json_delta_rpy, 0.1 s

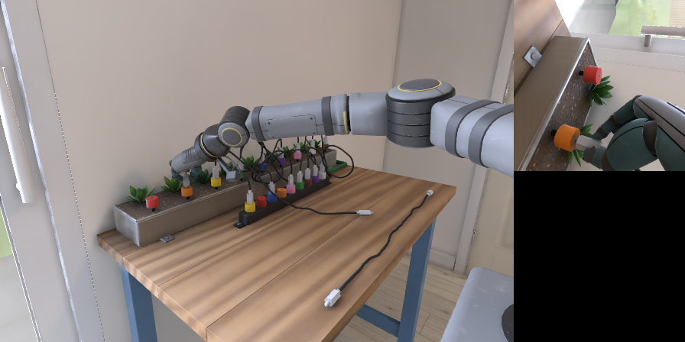R 743 -30 120, 60 -43 -68, 58 82 -1, 1, tips 12 32 103, 13 52 105, 6 38 53. Base. Camera 144 366 354, 65 -70 -30, -73 -68 -1

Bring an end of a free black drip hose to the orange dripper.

{"arm": {"thumb": {"thumb_x": 0.1, "thumb_y": -1.6, "thumb_z": 0.2}}}
